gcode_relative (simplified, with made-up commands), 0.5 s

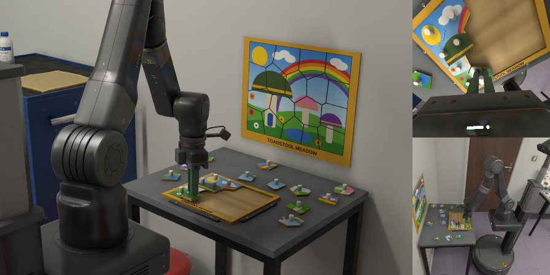R 419 49 836, 0 -1 -100, -47 -88 1, 10. Base. Camera -596 -908 1454, 70 63 -32, 67 -74 1

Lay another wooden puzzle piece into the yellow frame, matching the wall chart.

G91 G1 X-1.2 Y2.8 Z-8.7 A0.0 B0.0 C0.0 S0.3
